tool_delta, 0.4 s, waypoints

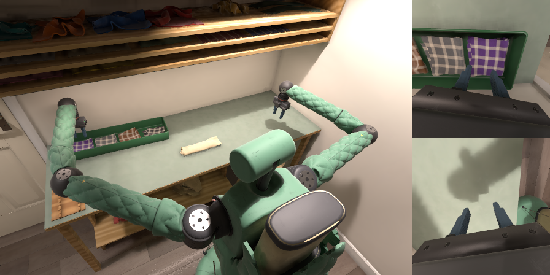R 533 910 1245, 1 100 0, 50 0 -87, 52. L -711 924 992, -1 100 0, -98 -1 -18, 42. Base. Camera 1045, 3 68 74, 100 -4 0

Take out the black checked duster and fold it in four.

R395482497500499503506 L479391493500500539508 B500500500
